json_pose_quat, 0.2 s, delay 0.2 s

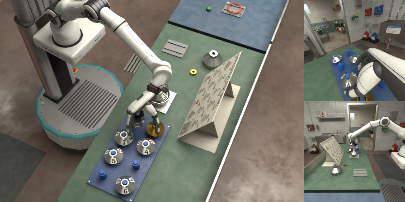R 777 -291 98, 48 -46 -75, -68 -73 1, 67, tips 21 6 177, 22 127 178, 9 62 105, -14 57 94, -30 55 84. Base. Camera 1324 -981 1671, -32 45 -83, 83 55 -2
{"arm": {"position": [0.777, -0.291, 0.098], "rotation": [0.133, 0.870, -0.341, 0.330], "gripper": 0.067, "thumb": [0.021, 0.006, 0.177], "index": [0.022, 0.127, 0.178], "middle": [0.009, 0.062, 0.105], "ring": [-0.014, 0.057, 0.094], "little": [-0.030, 0.055, 0.084]}, "base": [0.000, 0.000, 0.000]}

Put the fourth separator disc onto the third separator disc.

{"arm": {"position": [0.797, -0.309, 0.057], "rotation": [0.132, 0.872, -0.338, 0.329], "gripper": 0.068, "thumb": [0.021, 0.005, 0.177], "ring": [-0.014, 0.057, 0.093], "little": [-0.030, 0.056, 0.084]}}
